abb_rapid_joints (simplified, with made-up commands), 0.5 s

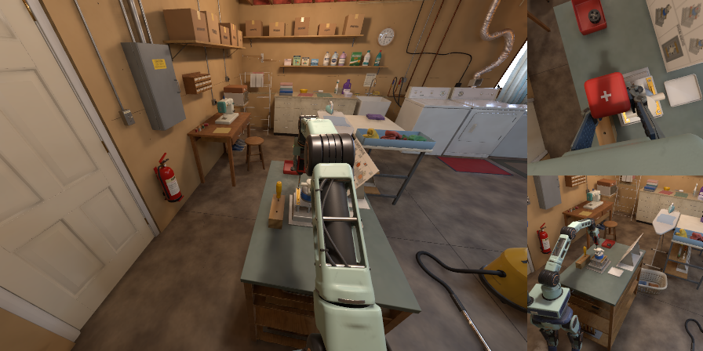R joints 9 51 -5 52 1 56 5, 763 -162 258, 34 -13 -93, -30 -95 2, 41. Torso joints 446. Base. Camera 8 124 741, 82 -10 -56, -12 -99 0
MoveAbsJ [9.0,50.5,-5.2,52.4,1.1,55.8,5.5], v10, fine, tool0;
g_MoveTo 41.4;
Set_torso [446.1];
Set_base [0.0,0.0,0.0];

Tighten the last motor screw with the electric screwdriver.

MoveAbsJ [9.0,51.3,-5.2,53.9,1.1,53.6,5.5], v30, fine, tool0;
g_MoveTo 31.7;
Set_base [-0.2,-0.1,0.0];
